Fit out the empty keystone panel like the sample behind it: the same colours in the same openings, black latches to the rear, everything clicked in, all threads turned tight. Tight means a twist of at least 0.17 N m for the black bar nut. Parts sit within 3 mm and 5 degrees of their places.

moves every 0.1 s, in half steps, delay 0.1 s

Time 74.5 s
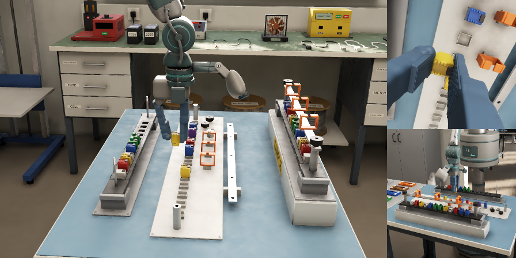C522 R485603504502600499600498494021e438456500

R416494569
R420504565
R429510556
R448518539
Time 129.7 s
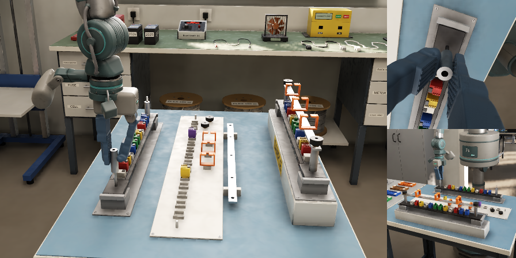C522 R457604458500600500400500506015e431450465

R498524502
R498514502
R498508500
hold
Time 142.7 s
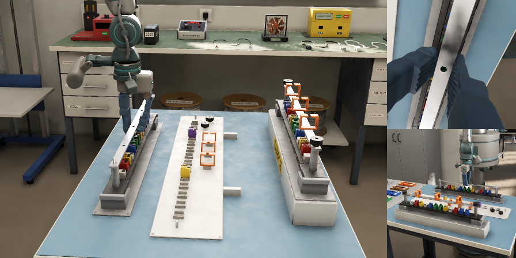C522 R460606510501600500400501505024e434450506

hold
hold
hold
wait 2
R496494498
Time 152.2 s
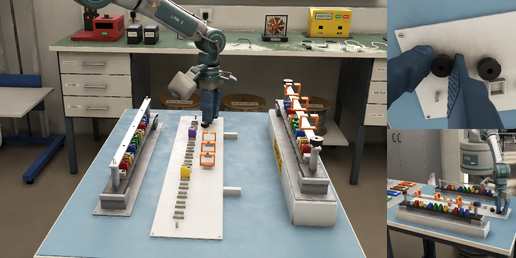C522 R510623576501600500452501412023e433516538

R487416493500486500500
R477404490498478501500
R467400487498470501500
R454410485498464501500
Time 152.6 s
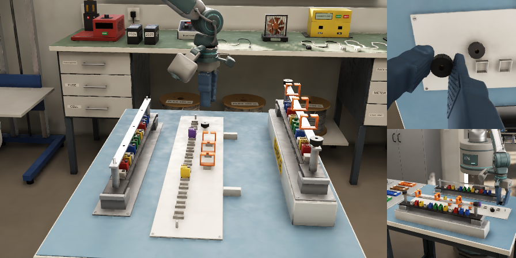C522 R505602575501600500470501405023e432491538

R441424478501460502500
R429438474501458502500
R419458469498456502500
R410474468498456500500
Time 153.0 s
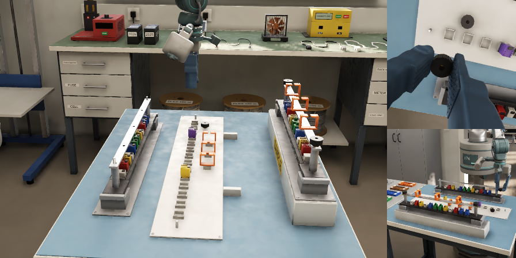C522 R493592570501600501497501400023e426467536

R405488467498460502500
R406496465500466502500
R411504467500472502500
R420510471500480502500
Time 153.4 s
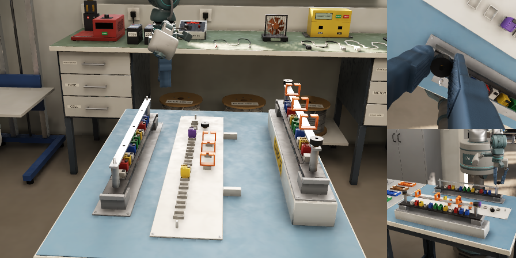C522 R473591563501600501523500403023e419453534

R442518478500490502500
R464522486500496500500
R485514494
hold
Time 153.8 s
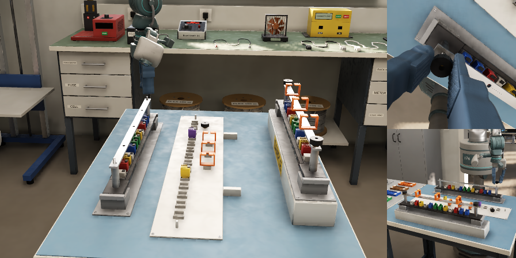C522 R465595560500600500528500404023e418452534

hold
R496504499
R498510499
R498512499
R498512499
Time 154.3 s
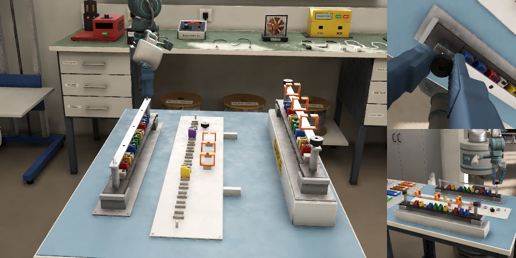C522 R465597560500600500528500404023e419453534

R496510499
R496506499
hold
hold
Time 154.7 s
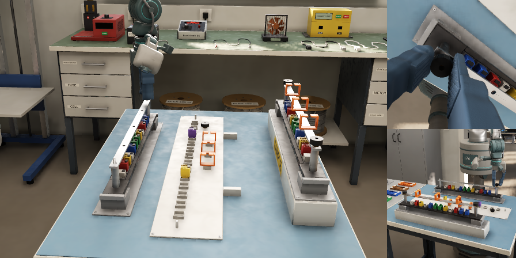C522 R465599560501600500528500404023e419455535

hold
R498498499
R498498499500506500500
R494498498500534500500
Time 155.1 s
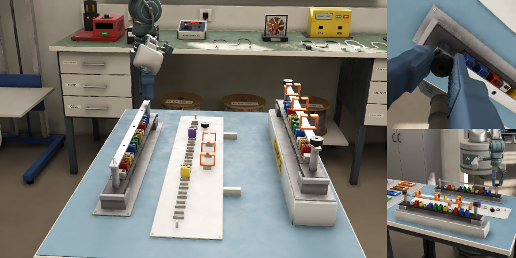C522 R465600560500600500527500404023e420455535

R490498497500566500500
R488498498500592500500
R488498500500606500500
R486498504500612500500
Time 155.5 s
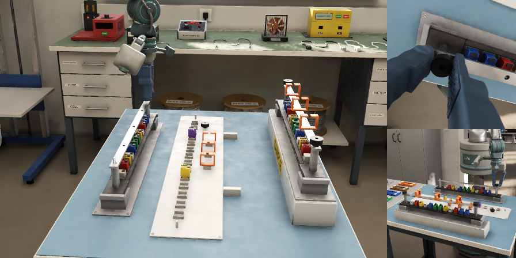C522 R463600560501600500465500406023e419454535

R487498505500614500500
R488498508501616502500
R491500508501616501500
R493500510502616501500
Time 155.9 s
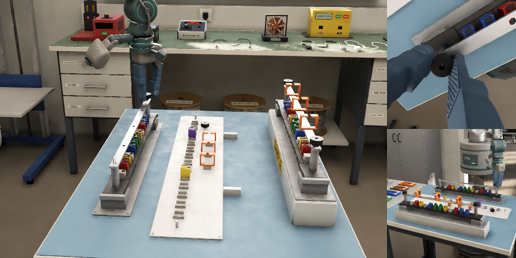C522 R462600561501600500411500455023e418454537

R496500509502614501500
R499500510502614500500
R501500510502616500500
R503500510502616499500
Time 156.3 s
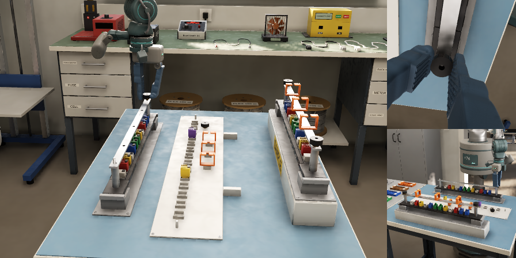C522 R462600564500600500407500537023e418455538

R504500507502616499500
R505500506502616499500
R508500503500616500500
R508500502500616500500
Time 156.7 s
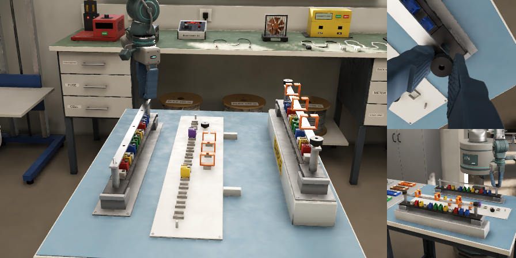C522 R463600565500600500468500595023e419456538

R509500498498616498500
R508500496498614498500
R507500494500614498500
R505500491499616498500
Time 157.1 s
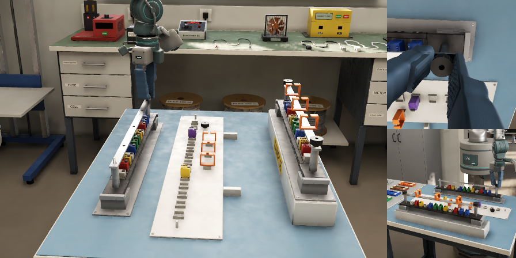C522 R466600565500600500550500587023e419457538

R505500489499616498500
R502500489499616499500
R500500488498616499500
R498500487498616499500
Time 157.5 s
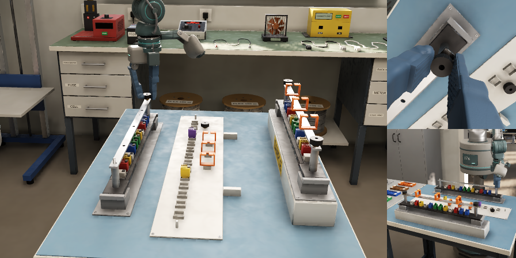C522 R467600563501600501600499508023e420457536

R495500488498614500500
R492500489498602500500
R493500492498584501500
R494500494498548501500
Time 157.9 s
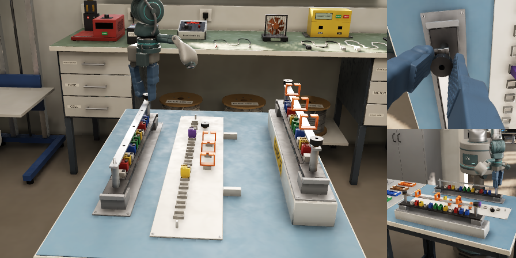C522 R467600561501600501583499444023e420456535

R496500498498516501500
hold
hold
R499498499
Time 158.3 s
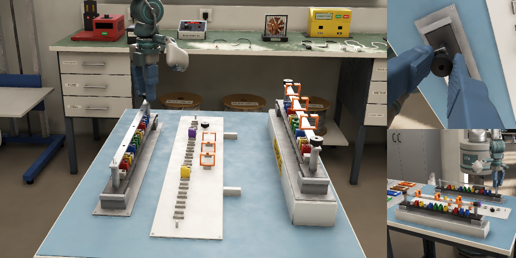C522 R466600561501600500574499433023e420456536

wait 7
R499498499500500500510
hold
hold
R496496498
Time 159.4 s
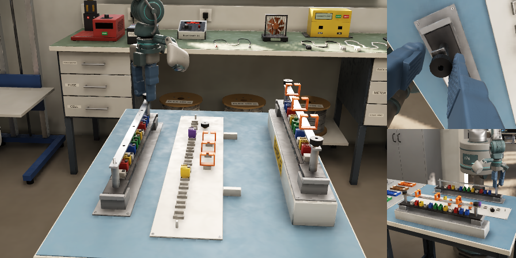C522 R467600561500600500574500433033e420456535

R496494498500494500500
R500492500500464500500
R505492503499430498500
R506492508500402497500
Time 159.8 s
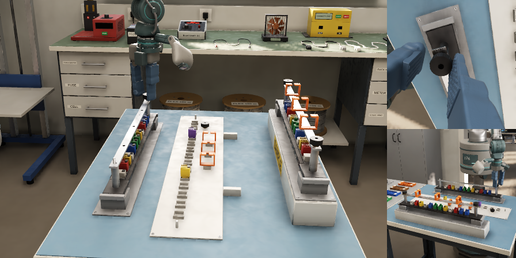C522 R468599561501600499593499463033e420456536

R502496512501388497500
R498496513501382498500
R495498512502380498500
R492496511503380496500
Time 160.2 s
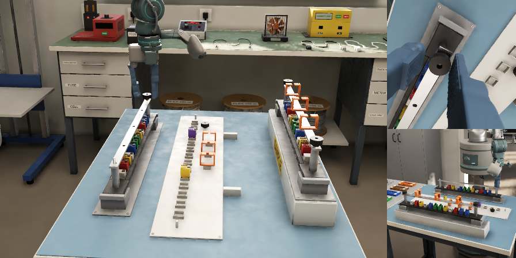C522 R468599564503600501593497537033e419456537

R487498510503380497500
R484496509504380498500
R484498507503380500500
R485496502503380501500
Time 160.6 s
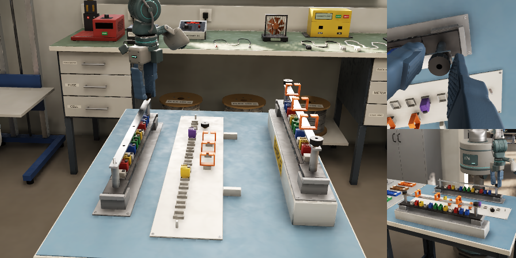C522 R465599566502600504529495595033e418455537

R483498499504382501500
R481496496504382502500
R483496492504380502500
R485496488503380503500
